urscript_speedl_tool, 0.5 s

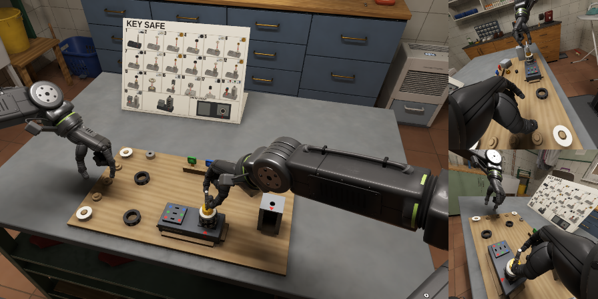R -32 500 391, -41 90 -16, -37 0 93, 17, tips 13 19 105, 12 60 105, 6 37 54, -8 35 48, -18 34 44. L -298 535 485, 3 90 -44, -100 0 -6, 31, tips 13 -9 104, 13 -69 106, 5 -37 62, -8 -34 55, -18 -33 50. Base. Camera 638, 0 69 73, 100 1 0

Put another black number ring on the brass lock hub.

speedl(in_tool([-0.186, -0.084, -0.104, -0.09, -0.05, 0.17]), a=5) # right
rq_move(196) # right
set_thumb([-0.002, -0.001, 0.000]) # right
set_index([0.000, 0.000, 0.000]) # right
set_middle([-0.001, 0.001, 0.008]) # right
set_ring([0.000, -0.001, 0.007]) # right
set_little([-0.001, 0.000, 0.006]) # right
speedl(in_tool([0.039, -0.094, 0.089, -0.39, -0.16, 0.94]), a=5) # left
rq_move(157) # left
set_thumb([0.000, 0.000, 0.000]) # left
set_index([0.000, 0.000, 0.000]) # left
set_middle([0.000, 0.000, 0.000]) # left
set_ring([0.000, 0.000, 0.000]) # left
set_little([0.000, 0.000, 0.000]) # left
set_base([0.000, 0.000, 0.000])
